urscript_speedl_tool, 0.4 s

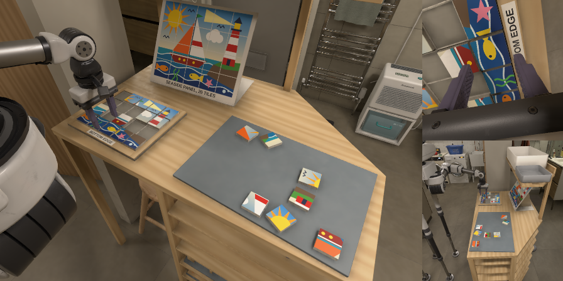R -317 483 598, 0 100 1, -59 1 -81, 54. Base. Camera 539, 0 69 72, 100 1 0

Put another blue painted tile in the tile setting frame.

speedl(in_tool([0.266, -0.017, -0.009, -0.01, 0.01, 0.18]), a=5)
rq_move(129)
set_base([0.000, 0.000, 0.000])
